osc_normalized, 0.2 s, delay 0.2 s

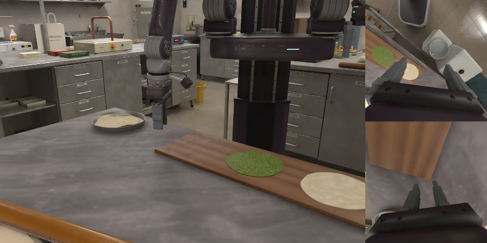R 417 -335 95, -1 -1 -100, 100 -5 -1, 34. L 341 234 302, 0 0 -100, 0 100 0, 94. Base. Camera 1292 -108 408, -93 -17 -32, -18 98 -1

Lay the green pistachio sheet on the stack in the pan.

[0.091, 0.346, -0.004, 0.011, 0.005, -0.072, 0.28, 0.000, 0.002, 0.000, 0.000, 0.000, 0.000, -1.00, 0.000, 0.000, 0.000]
